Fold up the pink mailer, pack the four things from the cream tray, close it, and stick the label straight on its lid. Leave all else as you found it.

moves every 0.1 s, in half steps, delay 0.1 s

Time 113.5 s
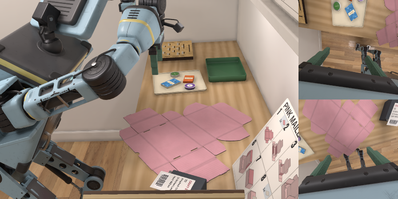C529 R502617516500600501487501401110e467596459 L472617636500600499487499401110e404586667

B499525515
B499523513
B500520512
B500517510
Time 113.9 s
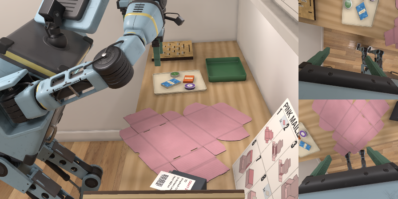C529 R504617532500600501491501400110e471596473 L469617650500600499491499400110e400586678

B500513508
B500510505
B500506504
hold
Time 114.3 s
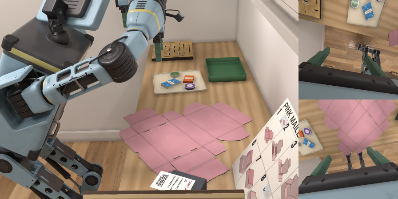C529 R505617540500600501493501400110e472596479 L467617657500600499493499400110e398586683

hold
hold
hold
hold
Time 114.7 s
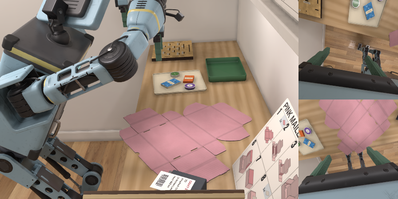C529 R505617540500600501493501400110e472596479 L467617658500600499493499400110e398586683

hold
hold
hold
hold
L501504503498498499500
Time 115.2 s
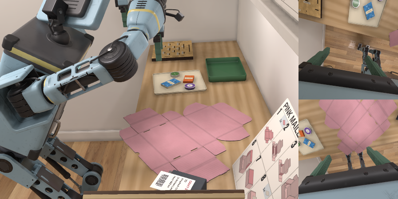C529 R505617541500600501493501400110e472596479 L467617658500600499493499400110e398586683

L502510504496496499500
L504518505493492500500
L506528506492490502500e504532515
L508536506490488501500e507544519
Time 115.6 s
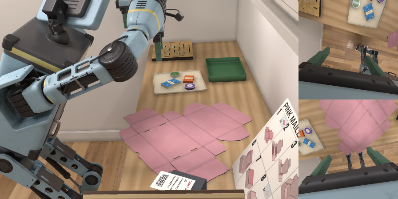C529 R505617541500600501493501400110e472596479 L468620659500600494498494400110e398591685

L511542502487486501500e508552520
L514548497484484502500e514556519
L520554492484484502500e521564519
L527558482483486503500e529568517
